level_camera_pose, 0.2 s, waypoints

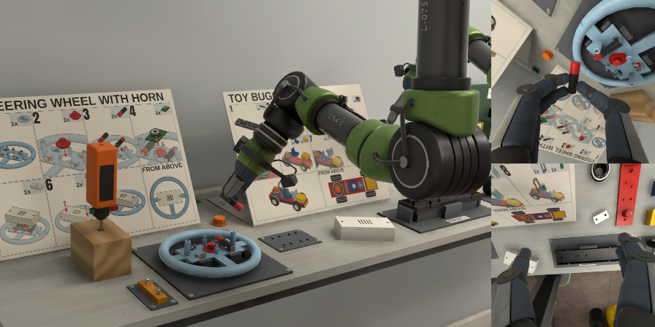R 407 331 1513, -9 99 12, 81 0 59, 126, tips 0 -75 146, 12 74 147, -12 74 147. L -3 411 1174, -38 80 47, -42 30 -86, 9, tips 0 13 145, 12 -13 146, -12 -13 146. Base. Camera 524, 2 28 96, 100 -7 0
R602583628491599512581500559126t500500500i500500500m500500500 L499603543462580547458530414009t500500500i500500500m500500500 B500500500

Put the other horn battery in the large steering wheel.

L496603541467587537448516416000t500492497i500508497m500506498
